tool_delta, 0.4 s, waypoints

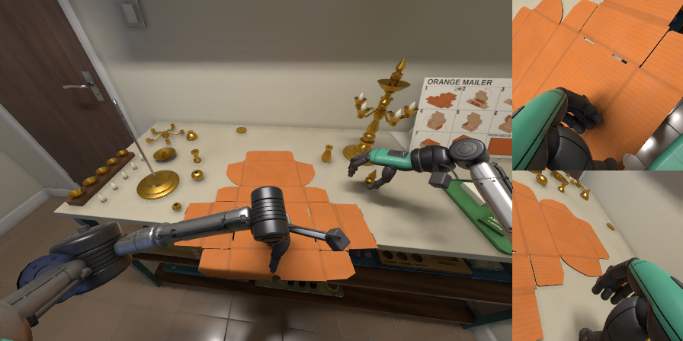R 316 388 395, -20 96 18, -69 -26 67, 46, tips 15 16 124, 21 78 125, 4 78 125, -12 78 122, -27 80 109. L 42 435 186, -10 95 -28, -31 -30 -90, 47, tips 15 -16 124, 21 -78 126, 4 -78 125, -12 -78 122, -27 -80 109. Base. Head 7 33. Camera 1287, -1 66 75, 100 2 0

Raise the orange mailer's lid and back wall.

R499501500499500499499t500500500i500500500m500500500r500500500l499500500 L502495520500501500500t500500500i500499500m500500500r500500500l500500500 B500500500
